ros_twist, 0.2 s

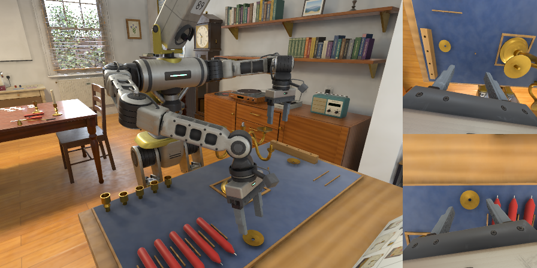R 609 -75 894, 22 6 -97, 26 -96 0, 74. L 389 283 1051, 0 0 -100, -11 -99 0, 69. Base. Camera 941 -453 1316, -78 52 -35, 56 83 -1

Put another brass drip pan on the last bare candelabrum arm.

right_twist: {linear: {x: 0.030, y: 0.017, z: -0.046}, angular: {x: 0.00, y: -0.02, z: -0.04}}
right_gripper: {position: 0.074}
left_twist: {linear: {x: 0.085, y: 0.221, z: -0.097}, angular: {x: 0.01, y: 0.00, z: 0.18}}
left_gripper: {position: 0.069}
cmd_vel: {linear: {x: 0.000, y: 0.000}, angular: {z: 0.00}}
